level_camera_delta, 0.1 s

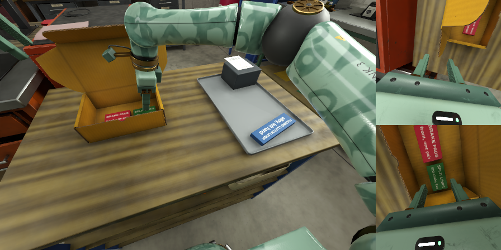R -143 305 366, -23 97 0, -29 -7 96, 58. L -412 144 374, 14 95 29, 27 24 -93, 45. Base. Head -16 50. Camera 378, 0 77 64, 100 0 0

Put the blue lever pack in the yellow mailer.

R530463494500497499503 L500500500 B500500500 E501500
